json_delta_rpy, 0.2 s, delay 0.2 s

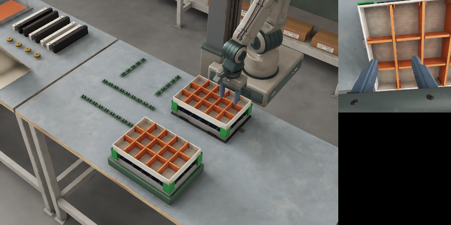R 96 -322 142, 0 0 -100, -100 1 0, 53. Base. Camera 723 -1505 1345, -44 57 -70, 79 61 0

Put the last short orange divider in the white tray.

{"arm": {"position": {"x": -0.6, "y": -0.4, "z": 16.4}, "rotation": {"roll": 0.2, "pitch": -0.1, "yaw": 0.0}, "grip": 0.77}}
